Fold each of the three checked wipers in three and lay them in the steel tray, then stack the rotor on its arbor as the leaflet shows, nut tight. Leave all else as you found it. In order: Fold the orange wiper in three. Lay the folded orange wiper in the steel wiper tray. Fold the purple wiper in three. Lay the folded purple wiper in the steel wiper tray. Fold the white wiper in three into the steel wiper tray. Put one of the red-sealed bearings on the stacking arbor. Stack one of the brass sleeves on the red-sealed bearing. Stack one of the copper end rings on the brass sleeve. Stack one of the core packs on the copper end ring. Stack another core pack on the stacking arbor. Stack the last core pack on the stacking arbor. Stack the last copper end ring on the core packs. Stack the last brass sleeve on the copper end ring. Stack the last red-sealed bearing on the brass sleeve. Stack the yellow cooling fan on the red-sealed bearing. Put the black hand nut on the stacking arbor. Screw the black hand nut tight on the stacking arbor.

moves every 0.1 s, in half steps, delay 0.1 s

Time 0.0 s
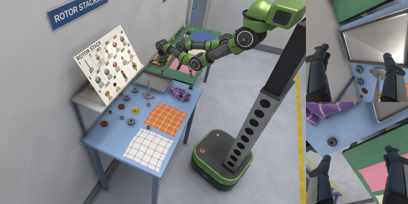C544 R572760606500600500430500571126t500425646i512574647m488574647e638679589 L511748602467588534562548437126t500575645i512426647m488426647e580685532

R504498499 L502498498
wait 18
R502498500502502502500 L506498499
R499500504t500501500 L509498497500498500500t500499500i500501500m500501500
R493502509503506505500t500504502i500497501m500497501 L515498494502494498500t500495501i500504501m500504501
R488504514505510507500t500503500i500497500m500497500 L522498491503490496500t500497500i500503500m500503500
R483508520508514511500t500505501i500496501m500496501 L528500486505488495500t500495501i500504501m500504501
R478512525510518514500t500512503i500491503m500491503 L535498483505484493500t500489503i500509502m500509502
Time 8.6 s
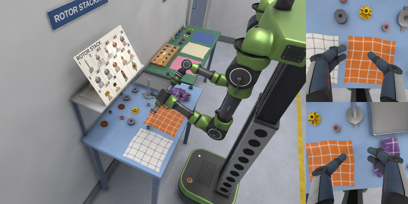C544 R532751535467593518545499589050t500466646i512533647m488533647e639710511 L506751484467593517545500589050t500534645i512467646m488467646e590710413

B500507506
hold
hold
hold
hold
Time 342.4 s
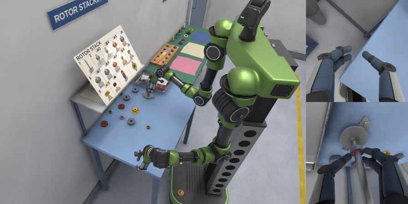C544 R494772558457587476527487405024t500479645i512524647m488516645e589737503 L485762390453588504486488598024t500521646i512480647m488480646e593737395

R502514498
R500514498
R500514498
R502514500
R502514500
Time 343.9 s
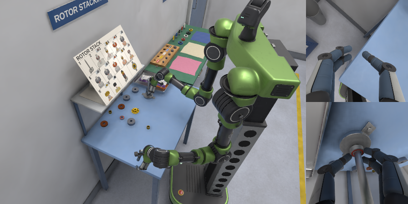C544 R494778558457587476527487404024t500479645i512524647m488516645e590737502 L485762390453588504486488598024t500521646i512480647m488480646e593737395

R502498500t500508498i500488496m500498499
Rt500509497i500487496m500497499
hold
hold
Rt500508498i500486496
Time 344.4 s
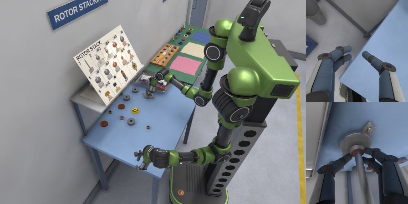C544 R493778558457587476527487405022t500480645i512524647m488514644e590737503 L484762390453588504486488598024t500521646i512480647m488480646e593737395

hold
Rt500506498i500487496m500501500
R500500498t500504499i500489497m500503501
R500502498
hold
R502502500t500505499
R502504500t500507498i500488497m500499500
Rt500509497i500487496m500497499
Rt500510497i500486496m500496499
R502506498t500511496i500484495m500496498
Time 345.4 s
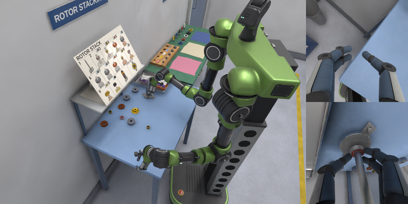C544 R494779558457587476527487404023t500480645i512524647m488515645e590737502 L485762390453588504486488598024t500521646i512480647m488480646e593737395

Rt500512496i500483495m500496499
R502506498
R502506498
hold
R502508498
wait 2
R502506498t500510497i500484495m500501500
R502504498
hold
R502502498
R502500498t500511496i500483495m500499499
hold
R502500498
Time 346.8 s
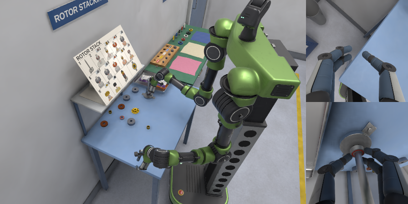C544 R493779558457587476527487404020t500480644i512524647m488511643e590737503 L485762390453588504486488598024t500521646i512480647m488480646e593737395

R502498498
hold
R502496498
Rt500510497i500484495m500501501
Rt500507498i500486496m500503501
Rt500503500i500489497m500506502
hold
Rm500503501
Rt500506499
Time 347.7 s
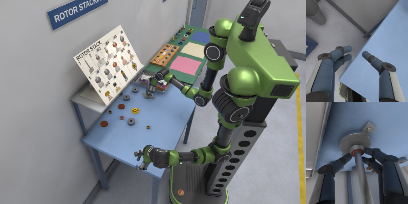C544 R494778558457587476527487405024t500479645i512524647m488515645e590737502 L485761390453588504486488598024t500521646i512480647m488480646e593737395

hold
hold
Rt500504499i500494499
Rt500501500i500498500
Rt500499500i500501500m500501500
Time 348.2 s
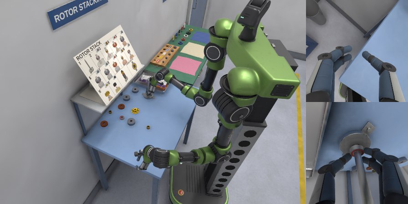C544 R494778558457587476527487404024t500479646i512524647m488516645e590737502 L485762390453588504486488598024t500521646i512480647m488480646e593737395

Rt500498500i500501500m500502500
hold
hold
Rt500495499i500504499m500506500
Rt500495500m500507501
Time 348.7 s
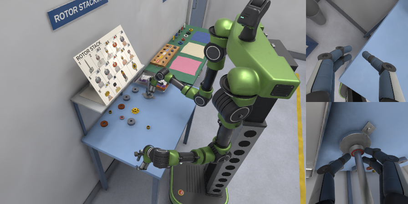C544 R494778558457587476527487405028t500476646i512526647m488518645e590737502 L485762390453588504486488598024t500521646i512480647m488480646e593737395

Rt500496500i500503500m500507502
Ri500499500m500505501
Rt500497500i500501501m500506501
Rt500497500i500501500
hold
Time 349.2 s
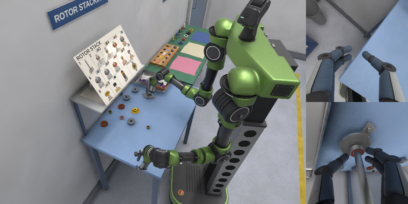C544 R494778558457587476527487405040t500471646i512529647m488527646e590737502 L485762390453588504486488598024t500521646i512480647m488480646e593737395

Rm500502500
Rt500498500i500502500m500502500
hold
R502496500t500499500i500501500
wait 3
R506496501
R512494504
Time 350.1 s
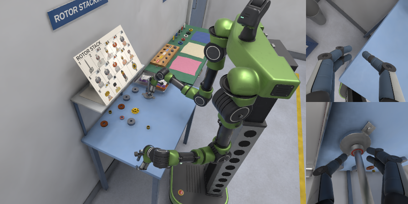C544 R494778558457587476527487404045t500468646i512531647m488531647e590737503 L485762390453588504486488598024t500521646i512480647m488480646e593737395

R523490508
R535484510
R550476506
R565472500t500501500i500499500m500499500
R577468490t500505499i500497499m500497499
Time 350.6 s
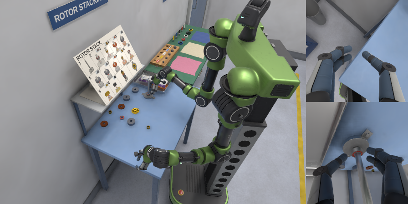C544 R500775560457587476527487404045t500468646i512531647m488531647e592737501 L485762390453588504486488598024t500521646i512480647m488480646e593737395

R580470478t500502500i500498500m500498500
R562476463t500504499i500497500m500497500
R537484447t500501500i500499500m500499500
R506490424i500499500
R485494404500500500500
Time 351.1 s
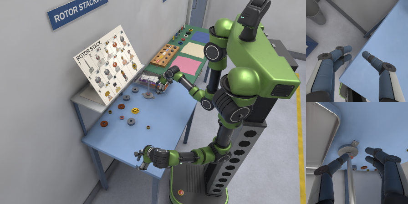C544 R512771554457587477526487404039t500472645i512528646m488528646e601737493 L485762390453588504486488598024t500521646i512480647m488480646e593737395

R471496388
R466496383
R467498386t500504500i500498500m500497500
R468500392498498500500t500499500i500501500m500501500
R469502398496498499500t500499500i500499500m500499500
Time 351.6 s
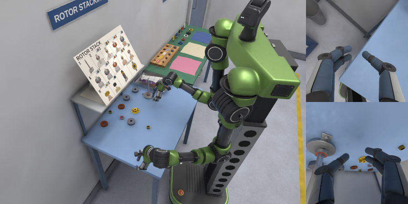C544 R506770532458588477526488404036t500473645i512527646m488527646e610735492 L485762390453588504486488598024t500521646i512480647m488480646e593737395

R467502400494496499500t500499500
R467502402
R467504402494496499500t500500501i500501500m500501500
R467506402494496499500t500503500i500498500m500498500
R469508402494496499500t500501500i500501500m500501500
